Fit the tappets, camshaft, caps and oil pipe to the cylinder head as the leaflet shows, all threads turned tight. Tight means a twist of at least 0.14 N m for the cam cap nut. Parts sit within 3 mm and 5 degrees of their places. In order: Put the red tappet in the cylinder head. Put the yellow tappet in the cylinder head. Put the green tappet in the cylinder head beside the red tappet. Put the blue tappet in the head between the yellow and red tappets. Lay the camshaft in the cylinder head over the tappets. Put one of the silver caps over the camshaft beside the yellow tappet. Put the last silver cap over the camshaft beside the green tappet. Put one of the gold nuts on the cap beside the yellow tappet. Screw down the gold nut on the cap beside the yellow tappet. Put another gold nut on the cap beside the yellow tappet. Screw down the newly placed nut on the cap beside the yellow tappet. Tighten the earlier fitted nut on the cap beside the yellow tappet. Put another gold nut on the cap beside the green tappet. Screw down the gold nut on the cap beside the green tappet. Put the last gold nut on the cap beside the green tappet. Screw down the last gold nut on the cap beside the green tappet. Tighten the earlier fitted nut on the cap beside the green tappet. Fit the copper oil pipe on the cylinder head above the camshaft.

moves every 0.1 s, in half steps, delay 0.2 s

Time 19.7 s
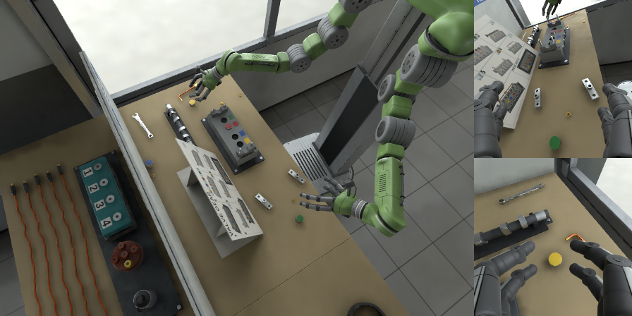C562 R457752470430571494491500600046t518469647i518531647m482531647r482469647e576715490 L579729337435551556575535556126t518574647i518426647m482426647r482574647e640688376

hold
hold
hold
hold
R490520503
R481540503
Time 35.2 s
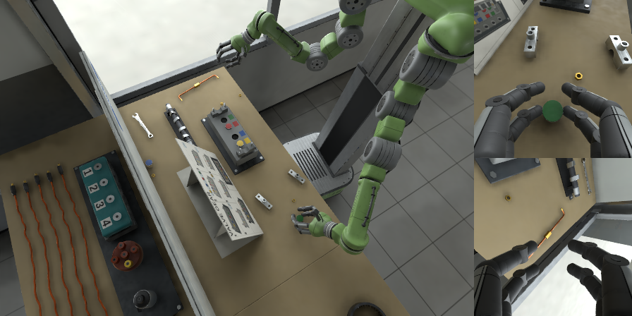C562 R492727497434575492426433494040t518472646i518528647m482527646r482472647e599720498 L571767324450571550571500571022t518519647i518481647m482478647r482521647e630698361

L501474502m500504499
L492456506m500505499r500495499
L477440516r500495498
L457432530500502500500e488486521
L440430541m500505499r500494498
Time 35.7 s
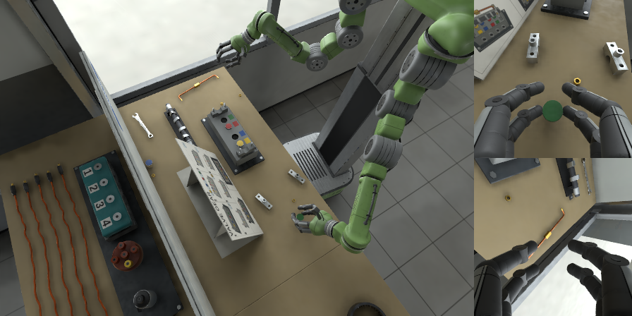C562 R492727497434575492426433494040t518472646i518528647m482527646r482472647e599720498 L569760326450571550571500571023t518519647i518480647m482479647r482521647e630695363

L429432551500504500500m500506499
L424434553m500506498
L423436556501504502500m500507498r500494498
L425440560
L426442562501504502500m500507498r500493498
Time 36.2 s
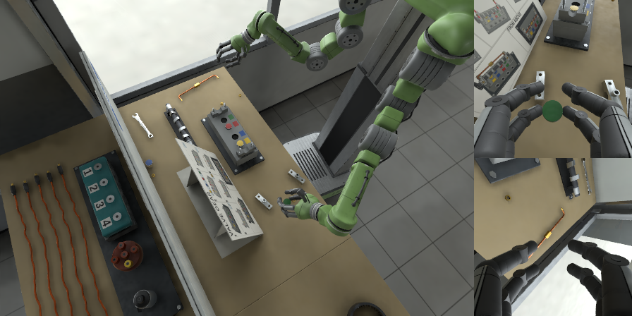C562 R492727497434575492426434494040t518472646i518528647m482527646r482472647e599720498 L552744336452571550572500569023t518519647i518480647m482479647r482521647e625692369

L426446566
L426450570500504500500
L427454574m500508498r500492498
L428460576501504502500m500508497
L428466580501504502500
